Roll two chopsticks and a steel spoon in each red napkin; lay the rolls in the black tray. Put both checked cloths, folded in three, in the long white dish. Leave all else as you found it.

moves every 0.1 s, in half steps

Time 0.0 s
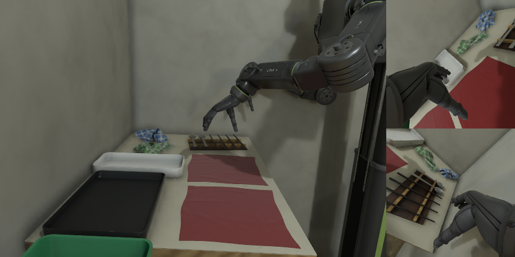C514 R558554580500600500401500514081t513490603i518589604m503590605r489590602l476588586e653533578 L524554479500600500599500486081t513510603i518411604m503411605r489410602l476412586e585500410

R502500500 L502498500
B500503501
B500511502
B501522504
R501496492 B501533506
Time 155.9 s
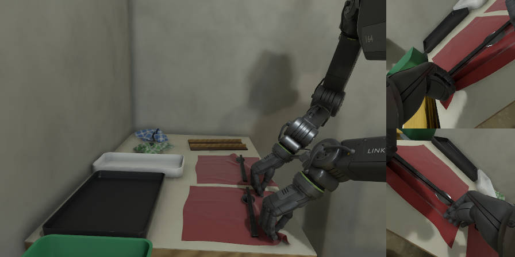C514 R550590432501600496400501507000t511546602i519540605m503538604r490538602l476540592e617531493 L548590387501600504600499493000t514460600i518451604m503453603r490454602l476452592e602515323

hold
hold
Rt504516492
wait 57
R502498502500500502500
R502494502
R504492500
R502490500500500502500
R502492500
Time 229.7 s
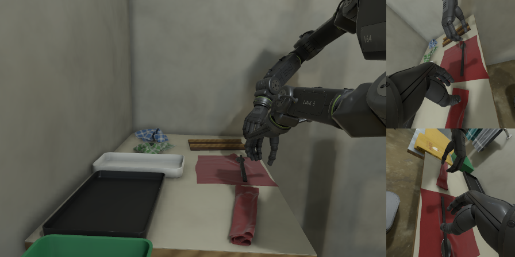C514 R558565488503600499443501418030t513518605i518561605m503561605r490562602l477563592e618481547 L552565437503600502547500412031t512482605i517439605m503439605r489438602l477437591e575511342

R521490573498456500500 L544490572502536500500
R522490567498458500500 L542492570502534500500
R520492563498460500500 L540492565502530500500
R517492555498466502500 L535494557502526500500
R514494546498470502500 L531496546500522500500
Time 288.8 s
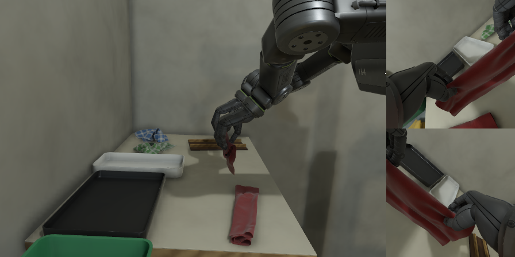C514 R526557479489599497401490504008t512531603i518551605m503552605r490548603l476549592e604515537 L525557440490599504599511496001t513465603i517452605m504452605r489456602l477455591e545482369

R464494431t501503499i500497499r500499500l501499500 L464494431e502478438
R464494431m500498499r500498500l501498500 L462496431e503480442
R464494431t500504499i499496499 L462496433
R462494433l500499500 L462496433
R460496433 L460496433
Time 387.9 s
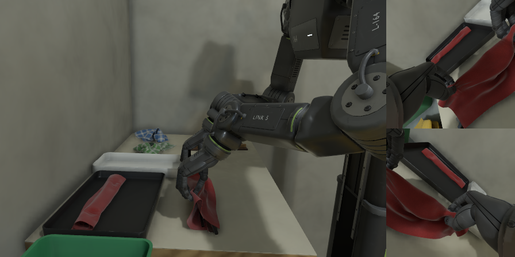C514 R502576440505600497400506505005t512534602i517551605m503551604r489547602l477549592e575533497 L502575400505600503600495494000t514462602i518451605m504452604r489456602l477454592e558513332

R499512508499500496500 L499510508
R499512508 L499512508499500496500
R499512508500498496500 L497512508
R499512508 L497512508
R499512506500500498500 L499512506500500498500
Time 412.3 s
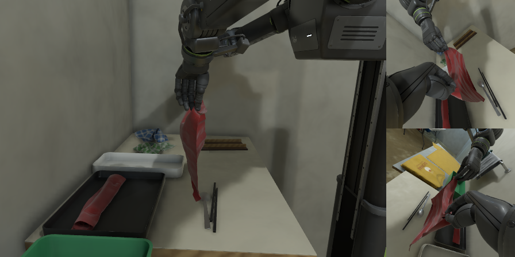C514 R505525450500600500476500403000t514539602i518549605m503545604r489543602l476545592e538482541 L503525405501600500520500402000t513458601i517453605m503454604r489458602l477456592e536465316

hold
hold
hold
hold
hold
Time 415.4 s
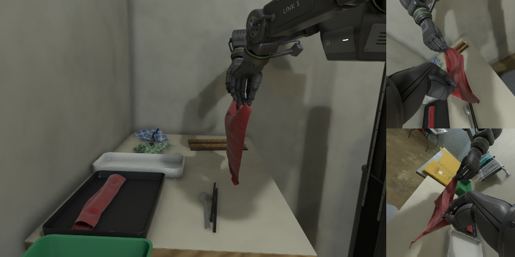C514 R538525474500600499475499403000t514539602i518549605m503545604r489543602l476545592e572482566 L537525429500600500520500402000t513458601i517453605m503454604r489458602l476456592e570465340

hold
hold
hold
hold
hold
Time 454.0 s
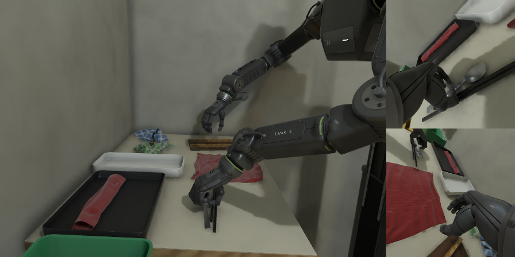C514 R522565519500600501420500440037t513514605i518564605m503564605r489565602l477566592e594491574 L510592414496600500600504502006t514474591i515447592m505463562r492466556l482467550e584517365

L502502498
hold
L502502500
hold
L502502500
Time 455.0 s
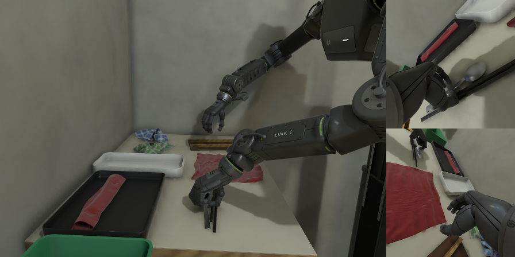C514 R522565519500600501420500440037t513514605i518564605m503564605r489565602l477566592e594491574 L510592414496600500600504502006t514473590i515447592m505463562r492466556l482467550e584517365

hold
L504502499500502502500
L506500499t501501501
L510500497500504502500
L513502496500504504500
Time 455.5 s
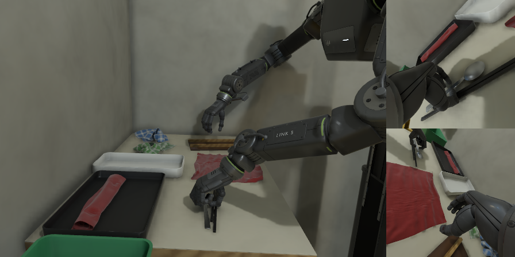C514 R522565519500600501420500440037t513514605i518564605m503564605r489565602l477566592e594491574 L511592414495600500600505501005t515473590i515447592m505463562r492466556l482467550e584517365

L513502492500504504500t500502501
L513502490499504506500
L514502486500504504500t500503502
L512502483500504504500t499504502
L508502481501504504500
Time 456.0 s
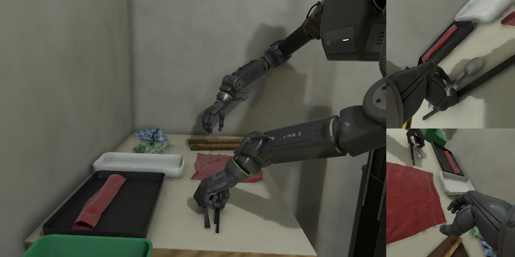C514 R522565519500600501420500440037t513514605i518564605m503564605r489565602l477566592e594491574 L513592412492600500600508498005t515473590i515447592m505463562r492466556l482467550e587517362

L507502479
L505502478t499504502
L503502478500502502500
L503502478t499503502
L503502478
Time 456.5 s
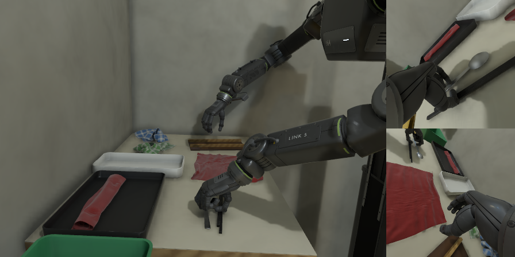C514 R522565519500600501420500440037t513514605i518564605m503564605r489565602l477566592e594491574 L513592408491600500600509496007t515475590i515447592m505463562r492466556l482467550e588515360

L502502480
L500502480
L500500482
L500500484
L502502486t499501501
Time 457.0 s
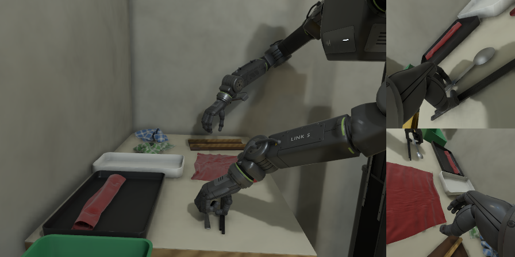C514 R522565519500600501420500440037t513514605i518564605m503564605r489565602l477566592e594491574 L513592404491600500600509496008t514476591i515447592m505463562r492466556l482467550e589514358

hold
hold
Lt500500501
Lt500500501
Lt500499500
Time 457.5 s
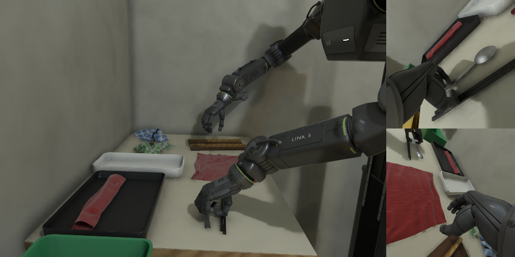C514 R522565519500600501420500440037t513514605i518564605m503564605r489565602l477566592e594491574 L513592403491600500600509496007t514475591i515447592m505463562r492466556l482467550e589514357

hold
hold
Lt500501500
L502498500t500503500i500498500
L500496500500500498500
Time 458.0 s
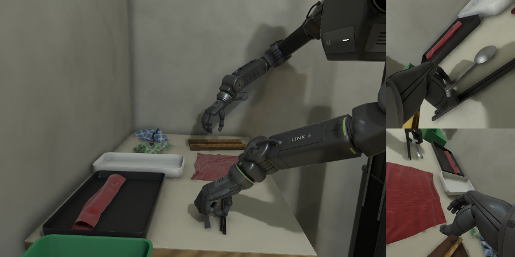C514 R522565519500600501420500440037t513514605i518564605m503564605r489565602l477566592e594491574 L513592403491600500600509496008t514475591i515446592m505463562r492466556l482467550e589514357

L498492504t500503500
L495490511500498496500
L494490519501496494500t500500499
L493492525501496494500t500499500
L495494528500494496500
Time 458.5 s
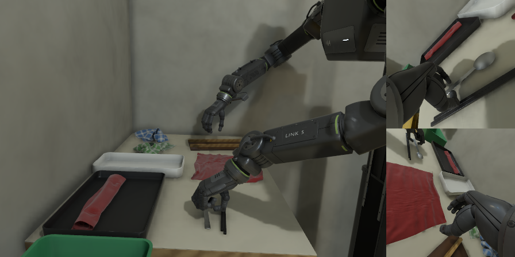C514 R522565519500600501420500440037t513514605i518564605m503564605r489565602l477566592e594491574 L512591407495600500600505498010t514476590i515445592m505463562r492466556l482467550e587514359

L497498528500494496500
L497500528500494498500
L497502526498496498500
L497506526
L498508518500498500500
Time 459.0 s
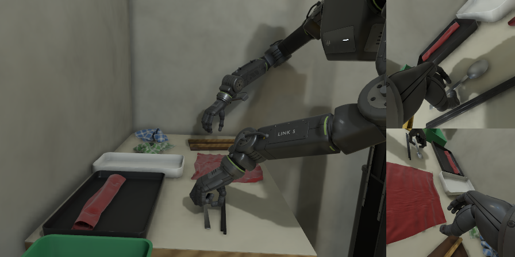C514 R522565519500600501420500440037t513514605i518564605m503564605r489565602l477566592e594491574 L511591412497600500600503501009t514476591i515445592m505463562r492466556l482467550e585517363

L499510510
L501508504
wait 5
L500500498
hold
L502502500
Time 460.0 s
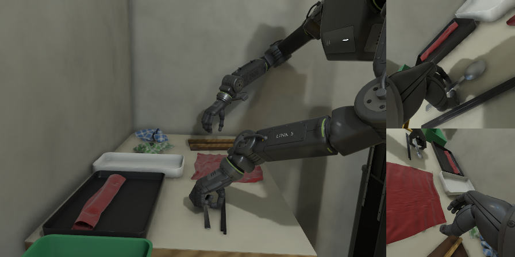C514 R522565519500600501420500440037t513514605i518564605m503564605r489565602l477566592e594491574 L510593413496600500600504502009t514476591i515445592m505463562r492466556l482467550e585518365

L502502500
L502502500
L502502498
hold
L502502498
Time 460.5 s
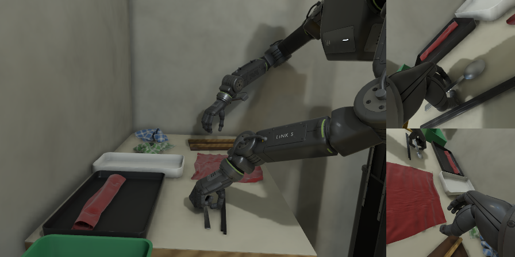C514 R522565519500600501420500440037t513514605i518564605m503564605r489565602l477566592e594491574 L511593413496600500600504502009t514476591i515445592m505463562r492466556l482467550e585518365

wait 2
Lt500498500i500503500
Lt500496500i500505500
Li500505500
Lt500497500i500505500
L502502500i501505500
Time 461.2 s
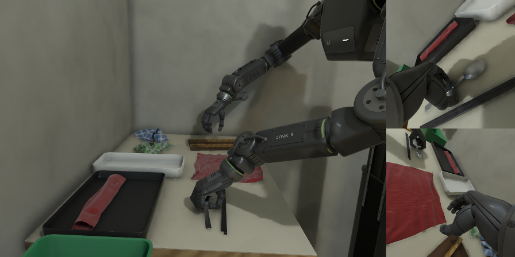C514 R522565519500600501420500440037t513514605i518564605m503564605r489565602l477566592e594491574 L511594413496600500600504502003t514472591i515450592m505463562r492466556l482467550e585518366

Li501505500
L502500500t500498500i501505500
Lt500500499i500501499
Lt501497498i500503498m500500498r500500498l500500498
Lm500500497l501500498
Lt501496498i501504498r500500497
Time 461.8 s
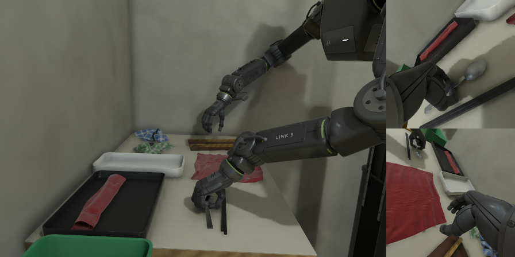C514 R522565519500600501420500440037t513514605i518564605m503564605r489565602l477566592e594491574 L511594413496600500600504502000t515471590i516454591m505463560r492466554l482467549e585518366

Lm500500497l501500498
Lt500496499m500500497r500500498
Lr500500498l500500498
L502502500m500500497r500500498l500500498
hold
L502500498t500497499m500500498r500500498l500499498
hold
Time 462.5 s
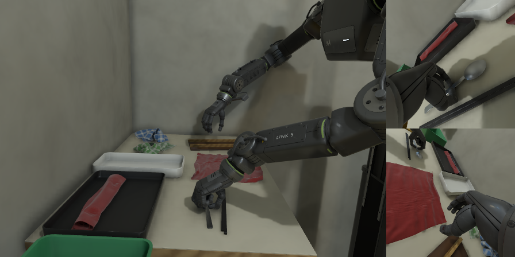C514 R522565519500600501420500440037t513514605i518564605m503564605r489565602l477566592e594491574 L511594413496600500600504502000t515471590i516454591m505463555r492466550l482467545e585518366

hold
hold
L502492498m500499499r500499499l500499499
L502486498
L502478500
L502476500
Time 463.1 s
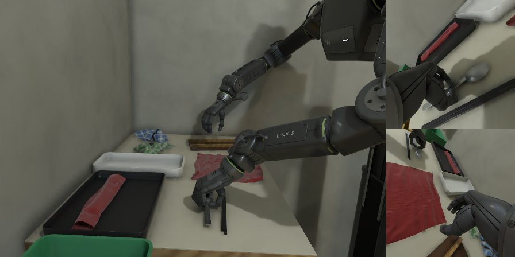C514 R522565519500600501420500440037t513514605i518564605m503564605r489565602l477566592e594491574 L511592413496600500600504502000t514471590i516454591m505462554r492465549l482465544e585518365

L502476500
L502478498t501495498i500503499r499499499
L502482498
hold
hold
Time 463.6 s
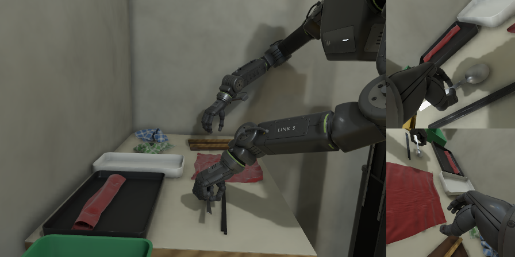C514 R522565519500600501420500440037t513514605i518564605m503564605r489565602l477566592e594491574 L511588413496600500600504502000t514471591i516455591m505462554r491465548l482465544e585516363

hold
hold
L503496504
L507490509
L510484515
L513480522
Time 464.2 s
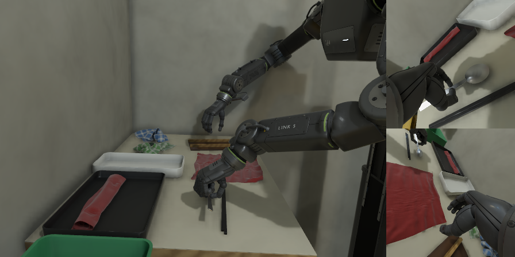C514 R522565519500600501420501440037t513514605i518564605m503564605r489565602l477566592e594491574 L512586415496600500600504502000t514471591i516455591m505462554r491465548l482465544e585517363

L516480532
L521482541
L526488552
L529492558
L530496564500500498500e496518534
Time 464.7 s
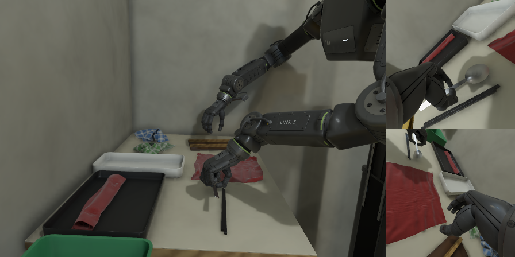C514 R522565519500600501420501440037t513514605i518564605m503564605r489565602l477566592e594491574 L516583425496600500600504502000t514471591i516455591m505462554r491465548l482465544e586519366

L530498564
L528498566
L528498566t502494497i500502500
L528498566
L530498566500498500500
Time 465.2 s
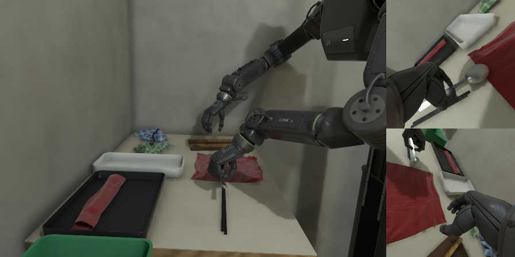C514 R522565519500600501420500440037t513514605i518564605m503564605r489565602l477566592e594491574 L521583438497600500600503502000t515471591i516455591m505462554r491465548l482465544e586524375

L528496566
L528496566
L526498566e498514550
L528498566e498514550
L528498566e498512552
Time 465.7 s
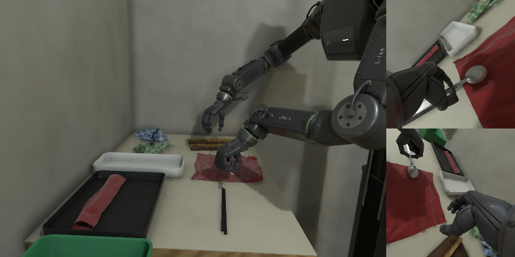C514 R522565519500600501420500440037t513514605i518564605m503564605r489565602l477566592e594491574 L528583454497600500600503503000t515471591i516455591m505462554r491465548l482465544e586527386

L526498566e499512554
L526498566e501510557
L526498566e503508557
L526500566e503508559
L526502566e503506559
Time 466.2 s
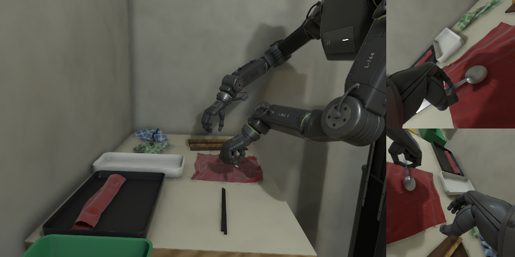C514 R522565519500600501420500440037t513514605i518564605m503564605r489565602l477566592e594491574 L533583468497600500600503503000t515471591i516455591m505462554r491465548l482465544e587530398

L524506565e503504561
L524512563e505502561
L523516559e505500559
L520516553e506498553
L517516544e502496547
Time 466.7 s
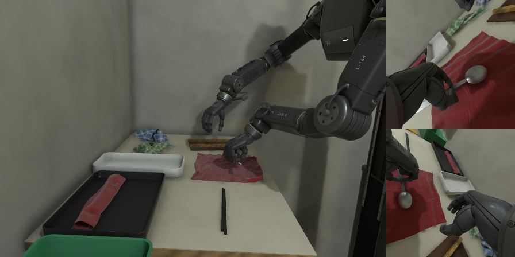C514 R522565519500600501420500440037t513514605i518564605m503564605r489565602l477566592e594491574 L537586482497600500600503503000t515471591i516455591m505462554r491465548l482465544e588530410

L516514536e493492537
L513510528e487492527
L508506519e483492520
L505504511e488494513
Le493496507
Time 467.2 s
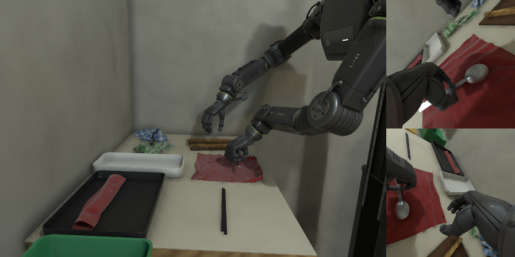C514 R522565519500600501420500440037t513514605i518564605m503564605r489565602l477566592e594491574 L539588487497600500600503503000t515471591i516455591m505462554r491465548l482465544e586529416

hold
hold
L502500498
L502504498e488496501
L502508500500502502500e484494500
L502510500500504502500e480494498
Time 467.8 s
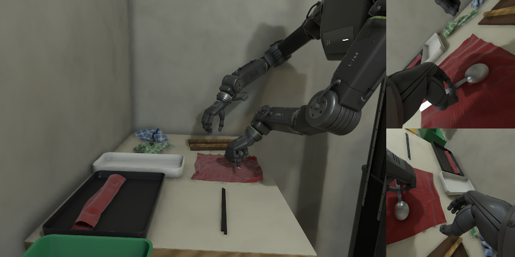C514 R522565519500600501420500440037t513514605i518564605m503564605r489565602l477566592e594491574 L539589487497600500600503503000t515471591i516455591m505462554r491465548l482465544e585528416

L502512500502506500500e484494498
L502512500502506500500e484494498
L504510499500506500500e484492500
L504508500t500494496i500502500e484492500
hold
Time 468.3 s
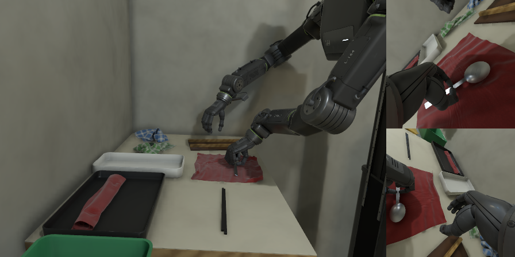C514 R522565519500600501420500440037t513514605i518564605m503564605r489565602l477566592e594491574 L539592487496600500600504499000t515471591i516455592m505462554r491465548l482465544e581527415

hold
L502500498
Lt501496498i501504498
hold
hold
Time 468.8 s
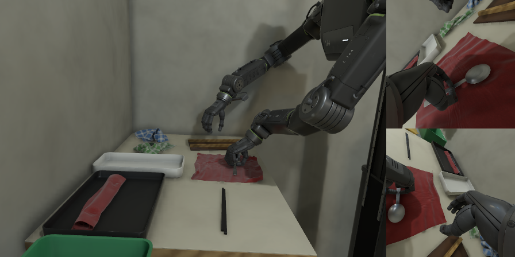C514 R522565519500600501420500440037t513514605i518564605m503564605r489565602l477566592e594491574 L539592488496600500600504498000t515470590i516453593m505462554r491465548l482465544e581527416

Lt500498499i500502499
Lt499500500i499500500
Lt500501500i500499500
Lt500502500i500498500
Lt501503500i500497500
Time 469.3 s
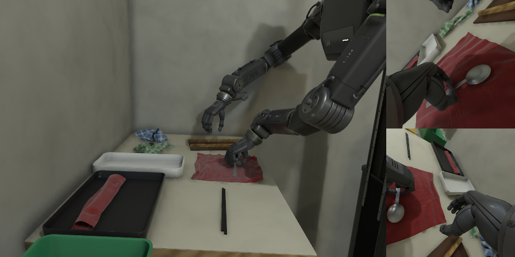C514 R522565519500600501420500440037t513514605i518564605m503564605r489565602l477566592e594491574 L539592488496600500600504498001t514471590i515453593m505462554r491465548l482465544e581527416

Lt500506500i499492499m500501503r500501502l500500501
Lt500504500i499494499m500500505r501502503l500500503
Lt500502501m500500505r500501505
Lm500500505l500502504
Lm500501504r500500502l500501502
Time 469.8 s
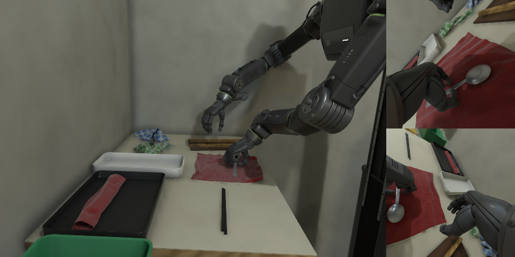C514 R522565519500600501420500440037t513514605i518564605m503564605r489565602l477566592e594491574 L539592488496600500600504498009t515475591i514446592m505463559r491466552l482466547e581527416

Lr500500502
Ll500500501
Lr500500502
Li500501499
Ll501500501
Lr500500501
hold
Ll500501501
L502496498
L502490498
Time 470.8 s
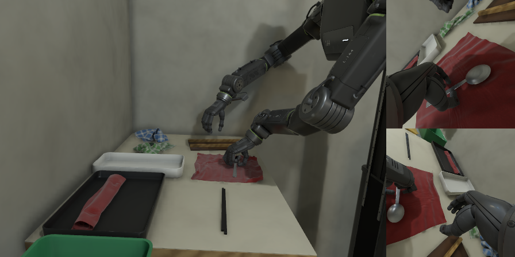C514 R522565519500600501420500440037t513514605i518564605m503564605r489565602l477566592e594491574 L539592488496600500600504498008t515475591i515446591m505464562r492466556l482467550e581527416

L502480498
L500468498
L501458494
L495458475500502502500
L489462454500504502500
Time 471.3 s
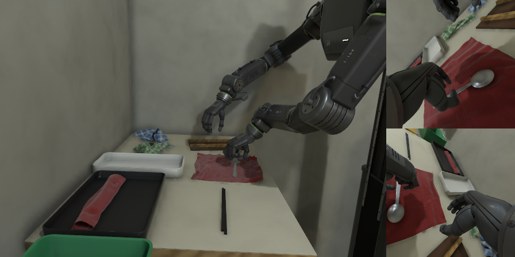C514 R522565519500600500420500440037t513514605i518564605m503564605r489565602l477566592e594491574 L539586487496600500600504498008t515475591i515446591m505464562r492466556l482468550e580527413

L486470436
L483478423502504500500t500503499i500497500e483492421
L482486417500504500500
L480490415500504500500
L480496413500504500500
